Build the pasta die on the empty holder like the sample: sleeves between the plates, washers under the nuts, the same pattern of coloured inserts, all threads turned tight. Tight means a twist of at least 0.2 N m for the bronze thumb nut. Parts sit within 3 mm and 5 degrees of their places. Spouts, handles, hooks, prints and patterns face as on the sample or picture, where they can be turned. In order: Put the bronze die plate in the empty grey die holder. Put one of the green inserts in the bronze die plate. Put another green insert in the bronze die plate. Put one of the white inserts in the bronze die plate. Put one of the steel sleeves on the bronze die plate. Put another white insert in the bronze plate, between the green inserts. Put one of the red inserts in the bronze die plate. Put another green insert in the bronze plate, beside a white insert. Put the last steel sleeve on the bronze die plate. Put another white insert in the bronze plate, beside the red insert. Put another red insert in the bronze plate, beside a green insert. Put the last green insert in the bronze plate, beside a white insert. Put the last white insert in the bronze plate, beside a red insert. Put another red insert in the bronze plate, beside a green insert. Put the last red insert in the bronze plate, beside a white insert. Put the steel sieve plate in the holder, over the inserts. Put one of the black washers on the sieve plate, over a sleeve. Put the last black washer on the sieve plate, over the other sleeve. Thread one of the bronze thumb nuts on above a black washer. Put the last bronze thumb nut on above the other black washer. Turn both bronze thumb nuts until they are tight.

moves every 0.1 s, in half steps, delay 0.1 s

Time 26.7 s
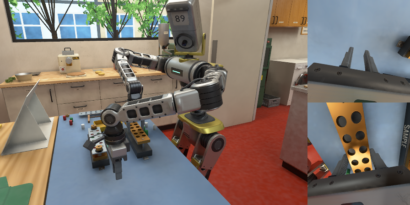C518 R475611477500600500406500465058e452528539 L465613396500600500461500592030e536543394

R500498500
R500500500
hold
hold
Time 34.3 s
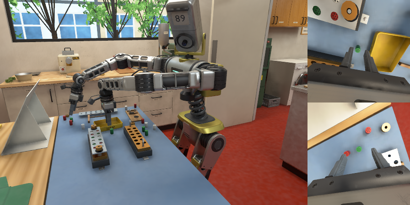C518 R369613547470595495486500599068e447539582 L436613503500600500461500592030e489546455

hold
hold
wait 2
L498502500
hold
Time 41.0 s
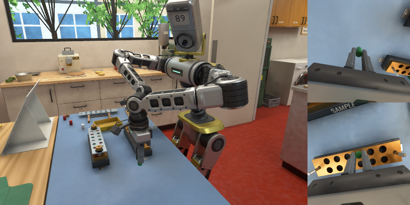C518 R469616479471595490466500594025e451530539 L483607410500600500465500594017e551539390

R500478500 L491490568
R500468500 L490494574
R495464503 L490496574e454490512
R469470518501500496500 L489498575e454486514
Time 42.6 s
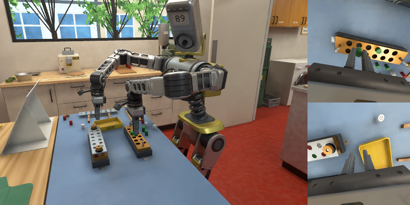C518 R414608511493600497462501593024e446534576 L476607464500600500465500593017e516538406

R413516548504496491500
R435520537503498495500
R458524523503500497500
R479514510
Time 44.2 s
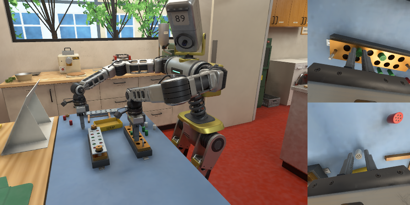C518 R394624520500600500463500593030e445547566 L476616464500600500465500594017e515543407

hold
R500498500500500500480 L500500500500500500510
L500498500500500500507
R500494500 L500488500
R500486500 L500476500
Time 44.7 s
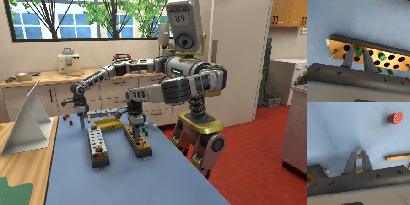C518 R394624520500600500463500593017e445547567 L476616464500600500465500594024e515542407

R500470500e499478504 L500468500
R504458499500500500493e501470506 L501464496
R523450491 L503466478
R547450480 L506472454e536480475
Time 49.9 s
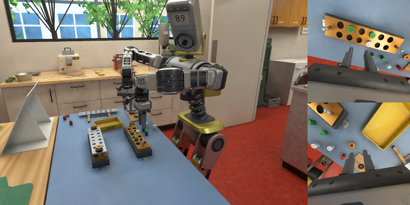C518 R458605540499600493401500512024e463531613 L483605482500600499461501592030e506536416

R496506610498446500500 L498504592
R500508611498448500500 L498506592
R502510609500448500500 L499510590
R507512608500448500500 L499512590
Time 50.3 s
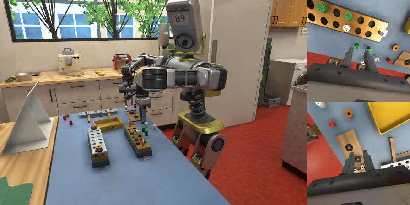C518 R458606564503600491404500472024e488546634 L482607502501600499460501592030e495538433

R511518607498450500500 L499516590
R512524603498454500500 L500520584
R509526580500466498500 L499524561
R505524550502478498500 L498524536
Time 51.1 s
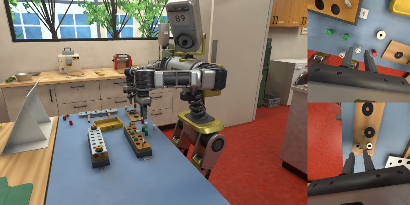C518 R461613588506599492422500438024e513557639 L482613522500600500460500592030e489543452

hold
hold
R503512495500500500505 L505512503500506500500
R508528492 L511526507500510500500
R512540490 L515538507500512502500
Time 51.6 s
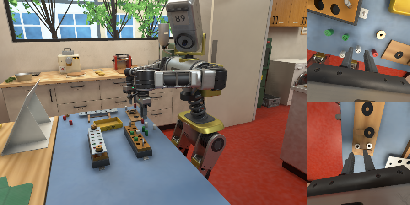C518 R462615587506599492422500438029e512556639 L483615522500600500463500593030e489544453

R510542492 L515542507500512502500
R505536495 L509536504500512500500
R502526498e490488500 L502524500500510500500
Re494488501 L500512500500506500500
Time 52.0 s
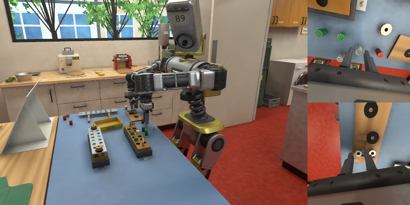C518 R463623586507599492422500438029e511554639 L485623523500600500472500596030e489548455

R500502500
L500500500
hold
R500500500500500500481 L500500500500500500480
hold
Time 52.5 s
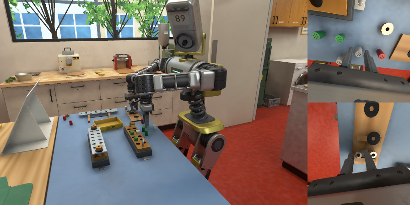C518 R463624586506599492422500438029e510553639 L485624524500600500473500596030e489548455

hold
hold
hold
R500498500500500500492 L500494500500500500493
R500494500e496492499 L500486500
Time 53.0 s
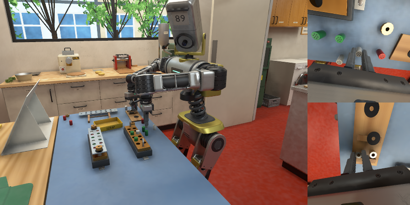C518 R463624586506599492422500438017e510554639 L485624524500600500473500596017e489548455

R500482500e500484502 L500470500
R499468496500502500500e500492500 L501456496
R495452478500506500500e488496499 L500448482
R490442455500510500500e461498493 L500446465
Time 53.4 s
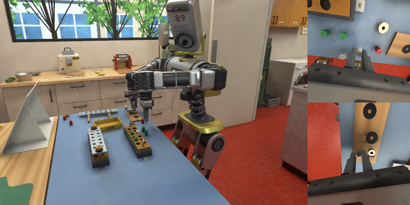C518 R463617584506599492420500440017e509551639 L486615522500600500473500596017e489543452

R485448429500514500500 L498452442
R481458410500518500500 L498460424500498500500
R481466400500522500500 L499468414
R482472396498522500500 L499476412500498498500
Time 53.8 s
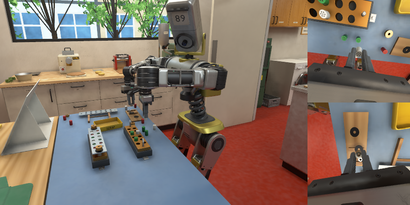C518 R459607565505600492413500451017e489546634 L485605506499600500472500596017e494537436

R486478397498524500500 L499482412e542480421
R490480395500526500500 L500484410498498500500e547482424
R493482394500524500500 L500488410e554488424
R497486393498524500500e418458408 L500490410500498500500
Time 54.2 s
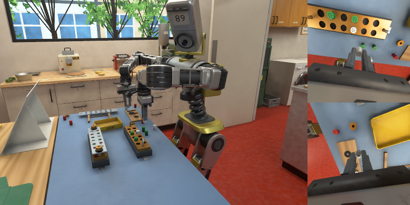C518 R457603542503600491405500467017e466537617 L485602486500600500471500596017e505534418

R501488394498526500500e428464398 L500490410500496500500
R505488395500526500500e439470398 L500492410
R509490393500526500500 L500496410498498500500
R513490394498528502500 L500496408
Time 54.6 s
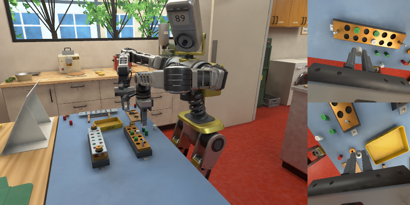C518 R457600518502600490401501487017e452530594 L485600466500600500469500595017e519534404

R517492395498528502500 L500496408498498500500
R523494397500528500500 L500498410
R529494398500528500500e490484387 L498500409500498500500
R531494398498526500500 L500502410500496500500
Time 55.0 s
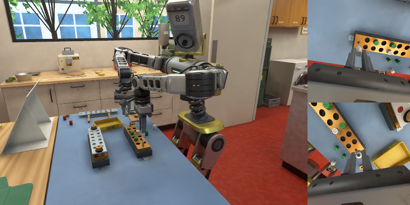C518 R462599495499600490400500508017e447527569 L485600446500600500468500595017e535535395

R537496400498526500500 L500504410
R542500403500528500500 L500506410
R545500406500528502500 L500508408498498500500
R551500407500528502500 L500510410e541504491
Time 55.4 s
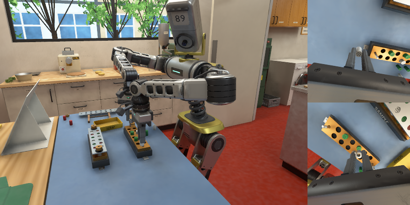C518 R471598473497600491404500529017e450527545 L484601425500600500466500594017e547538391

R557502410498528500500 L499514412500498500500e534506493
R557506416498526500500 L498520416e526510495
R545508434498520500500 L499524438e517506498
R532508458500512500500 L500524463498498502500
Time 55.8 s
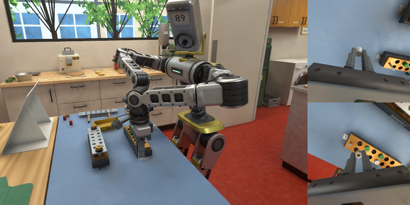C518 R483600455495599491412500547017e459528525 L484605408500600500465500594017e553539390

R516504481500506500500 L500512484
L499504496
hold
R498502502 L500500502
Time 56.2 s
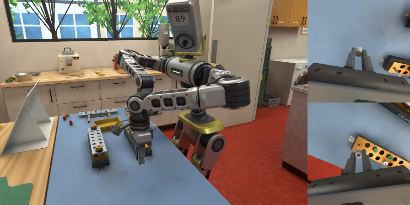C518 R485600452495599491413500549017e461529522 L484607406499600499464501593017e554540390

hold
hold
R497508495
R496518491
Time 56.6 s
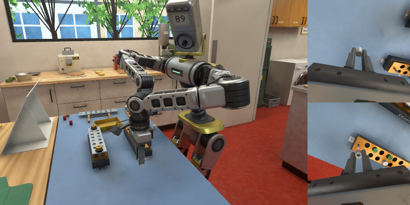C518 R485601452495599491413500549017e461530522 L484607406499600499465501593017e554540390

R496522491
R497522495
R500520498
R500518500
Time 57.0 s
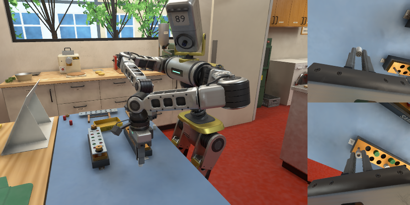C518 R484606451495600491413500549017e461533520 L484607406499600499464501593017e554540390

R500518500
R500518500
R500516500
R500516500
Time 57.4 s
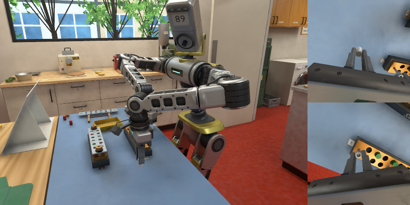C518 R484610451495599491413500549017e461535520 L484607406499600499464501593017e554540390

R500510500
hold
R500506500500500500500
hold
hold
R500502500
R500498500
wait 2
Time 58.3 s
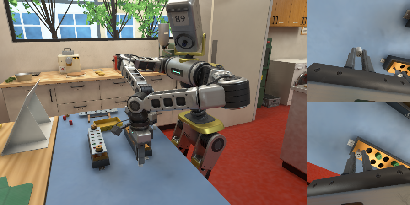C518 R484610451495599491413500549017e461535520 L484607406499600499464501593017e554540390

hold
R500502500
R500504500
R500506500
R500506500
hold
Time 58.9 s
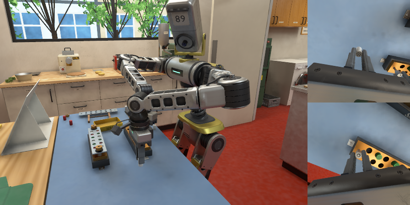C518 R484610451495599491413500549017e461535520 L484607406499600499464501593017e554540390

hold
R500502500
R500498500
R500496500
hold
R500500500
R500504500
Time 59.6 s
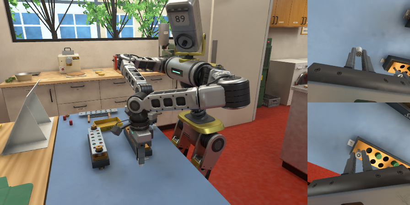C518 R484610451495599491413500549017e461535520 L484607406499600499464501593017e554540390

R500506500
R500506500
hold
hold
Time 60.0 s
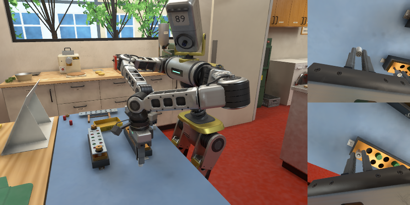C518 R484611451495599491413500549017e461535520 L484607406499600499464501593017e554540390

hold
R500512500
R500524500
R500522500
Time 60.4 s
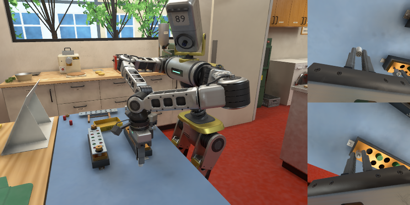C518 R484614451495599491413500549017e461537519 L484607406499600499464501593017e554540390

R500512500
R500506500
hold
hold
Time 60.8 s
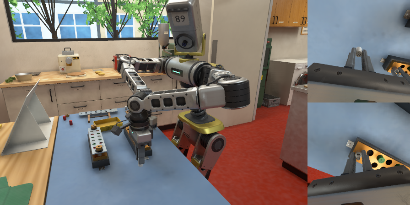C518 R484615451495599491413500549017e461538519 L484607406499600499464501593017e554540390

R500498500500500500510
R500496500500500500508
R500486500
R500476500e502478500
R500466500e502474502
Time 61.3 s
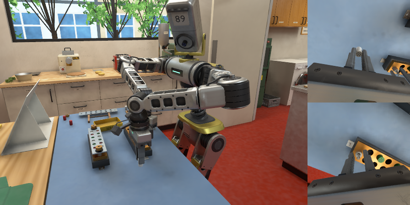C518 R484613451495599491413500549025e462535520 L484607406499600499464501593017e554540390

R497458503
R475460519500504502500
R451466538498508502500
R431476552496512501500
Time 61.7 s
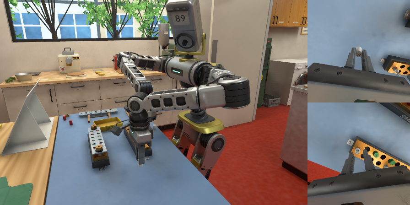C518 R481605454494599491414499551025e458530526 L484607406499600499464501593017e554540390

R421484560496514501500 L500498502
R418492564498514502500 L497494512
R416496563497514503500 L495490523
R416498563497514503500 L491490541
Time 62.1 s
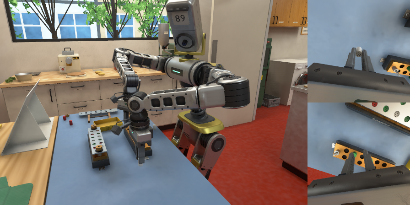C518 R463601467492599488420500559025e450527543 L484606408499600499465501593017e553539390

R416498563497514503500 L490492555
R416500563497514503500 L491494559
R417502561497514503500 L489496559
R416502563497514503500 L489498559
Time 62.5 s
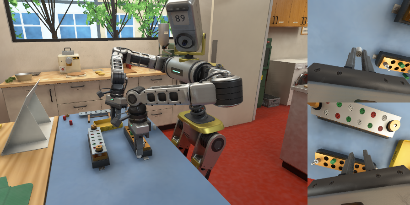C518 R445601481488598486427500568025e447528560 L482604419499600499464501593017e546538391

R416504563497514503500e498502565 L489498561
R416504563497514503500e500504555 L489498561
R416504563497514503500e501508551 L489498559
R416506563497514503500e502510546 L489500559502500500500
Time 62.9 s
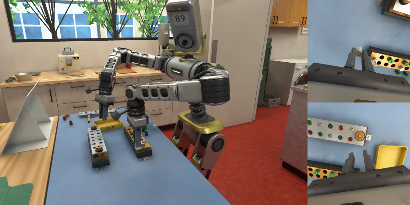C518 R426602496484598486434500575025e447529573 L479604433500600499464501593017e537537394

R416508563497514503500 L490500561
R416508563497514503500 L489500559
R416508563499514504500 L489500559
R416508563499514504500 L489502559
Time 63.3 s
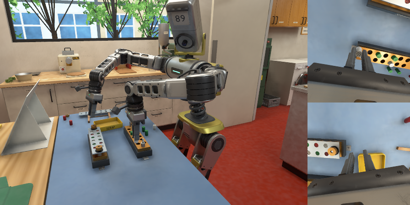C518 R407604510480597486443501582025e447533582 L477604446499600499465500593017e528537398

R416510563497514505500 L489502559
R416512563497514505500 L489504561
R416514563499514506500 L489504561e454496533
R419520562499514504500 L489506559e455494535
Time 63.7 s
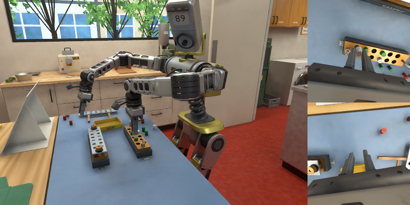C518 R389606524476596486452500588025e448537585 L475605460500600499464500593017e517537405

R423524559499514504500 L490506555
R441526544499510504500 L492510543
R463522527499506504500 L494510527
R483514511 L497506512
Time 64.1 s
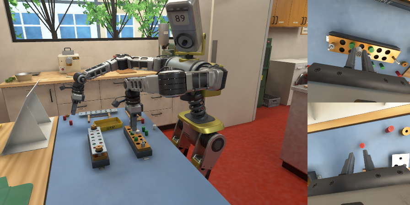C518 R374612536472595488460500592025e447542583 L473606471500600499465500593017e510538411

R495504503 L499502504
hold
hold
R495512495500514500505 L502512500
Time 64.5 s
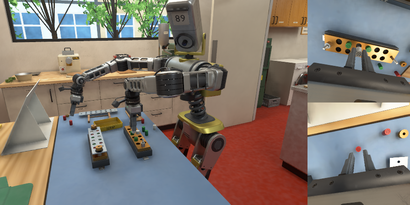C518 R373613537471595488460500592025e447543583 L472607472499600500464500593017e510538412

R492528492500528500500 L502524500500498500500
R492540492500532500500 L500532500
R491542494500532500500 L500532502
R494534499500532500500 L500530502
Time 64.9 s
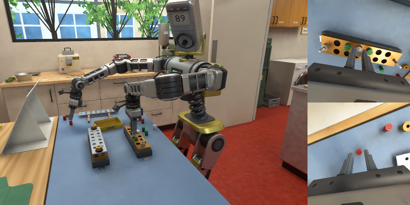C518 R371620535470595494482500598030e445547576 L473613472499600500464500593017e509541412

R498526502500530500500 L500524500
R500512502500518500500 L500512500
R500504500
hold
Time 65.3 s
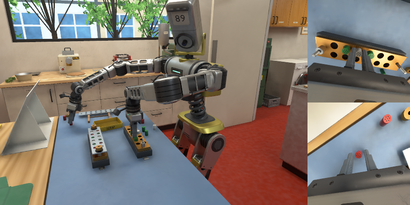C518 R370624535469595499496500600030e445548573 L473616472499600500464500593017e509543412

hold
R500500500500500500479 L500498500500500500510
R500498500 L500496500500500500507
R500494500 L500488500
R500486500 L500478498
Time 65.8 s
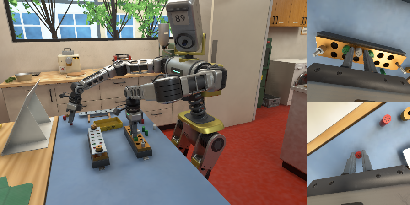C518 R370623535469595499496500600017e445548573 L473616472499600500464500593024e509543412

R500470500 L500468500
R505456497 L502464498
R526450485500498500500e503456521 L516470483500506498500
R549452472500496500500 L532478468501514496500
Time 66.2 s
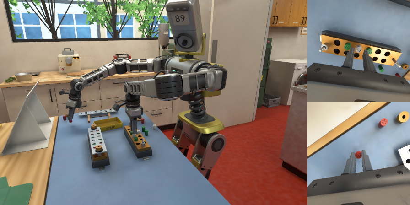C518 R372616535469595499496500600017e445542576 L473609471499600500464500593024e511539410

R571460456500494500500 L544486457501518496500
R583470449500494500500 L550492452501520496500
R588478446500492498500 L552494448501522496500
R590482444500492498500 L552496448501522496500
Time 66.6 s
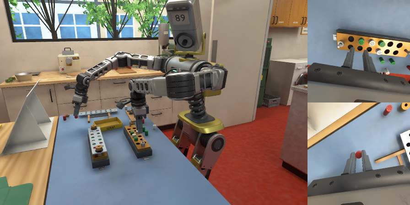C518 R387608525468595497492500600017e447533581 L483606462502600500478500598024e523538401

R592484445500492500500 L551498448501522496500
R593486443500492500500e503474486 L551498448499522496500
R593488443500492498500e501474476 L552500448499520496500e570496472
R590490444500494498500e500480471 L552502448499520496500
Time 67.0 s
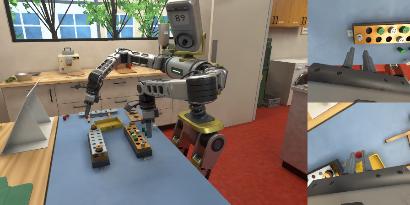C518 R408604512469595496485500599017e448528578 L494605450505600500495500600024e538538393

R590490444498494498500e500482465 L550502450499522496500
R592492445500492498500 L550504450499522496500
R593494443500492500500 L552508448499522496500
R591494442500492500500 L552512448499520496500
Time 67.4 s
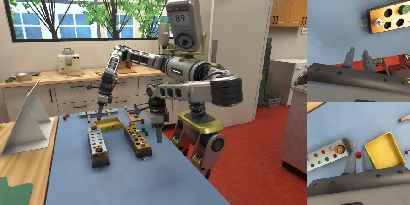C518 R428602500470595494480500598017e447524569 L506606438507600499511500599024e556540390

R591496442500492500500 L550518450499520496500
R592498445500492500500 L545522455498520498500
R592500445500492498500e512490429 L532524468498514498500
R590500444500492498500 L518524482500508498500
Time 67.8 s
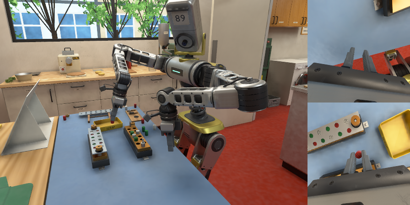C518 R449602487470595492474500597017e449522554 L516610428509600497526501597024e570543390

R590502444498492500500 L506516491
R593506443498492500500
R592510445500492500500
R585516447500494500500
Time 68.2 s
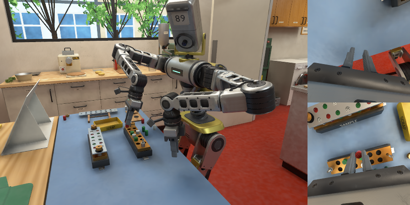C518 R469602474470595490468500595017e454523536 L518613426510599497528500596024e572544390

R564522459500496500500
R541522474500496498500
R519514490
hold
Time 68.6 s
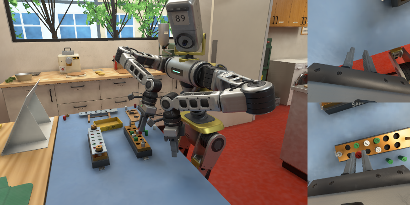C518 R482607467471595490465500594017e459527526 L518613426510599497528500596024e572544390

hold
R500512500
R500524500500498502500e504504493
R500530500
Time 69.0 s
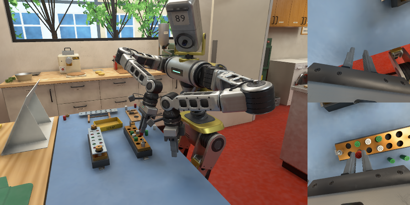C518 R482609467471595490465500594017e459527525 L518613426510599497528500596024e572544390

R500532500
R502530500
R500522500
R500512500
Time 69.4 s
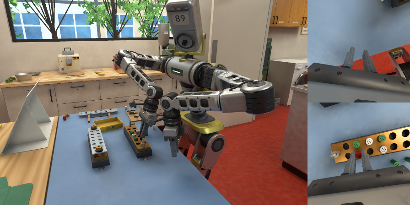C518 R482615466471595489464500593017e459531524 L518613426510599497528500596024e572544390

hold
hold
R500500500500500500510
R500498500500500500507
